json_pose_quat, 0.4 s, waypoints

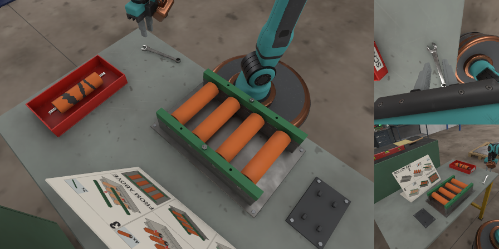R 510 -196 83, 0 0 -100, -91 -42 0, 26. Camera 784 497 650, -27 -43 -86, -83 55 -2
{"arm": {"position": [0.510, -0.196, 0.083], "rotation": [0.000, 0.843, -0.538, -0.003], "gripper": 0.026}}

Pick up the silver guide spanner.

{"arm": {"position": [0.498, -0.161, 0.037], "rotation": [-0.001, 0.857, -0.516, 0.001]}}
